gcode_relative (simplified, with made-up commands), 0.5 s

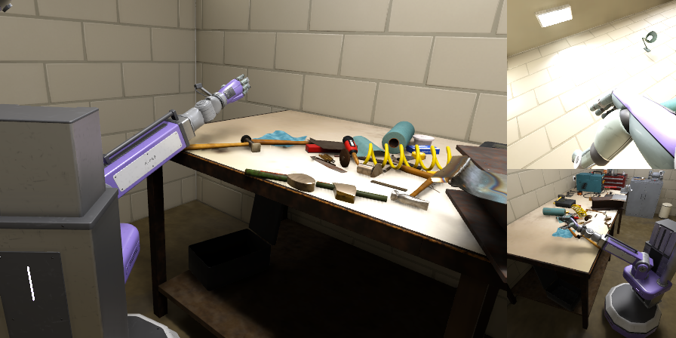R 575 -418 927, 99 -11 6, -13 -83 55, 75, tips 15 3 122, 21 92 122, 4 92 123, -12 93 120, -28 93 103. Camera -922 -400 1077, 94 -7 -33, -6 -100 5

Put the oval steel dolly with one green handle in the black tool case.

G91 G1 X-98.4 Y-23.5 Z30.9 A-9.2 B17.9 C1.4 S74.9
